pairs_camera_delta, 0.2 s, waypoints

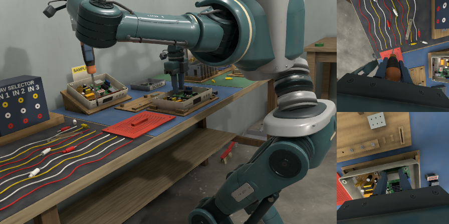R 42 -94 1338, 8 95 30, 61 -29 74, 31. L -236 -165 950, 10 95 31, -39 -25 89, 29. Base. Camera 376, -8 -95 -31

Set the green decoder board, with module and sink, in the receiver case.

R: position x=+1 y=+7 z=+2 grip=-6 | L: position x=+0 y=+0 z=+0 rotation rx=-0.1 ry=-0.3 rz=+0.2 grip=-29 | base forward=+0 left=+0 turn_left=+0.0
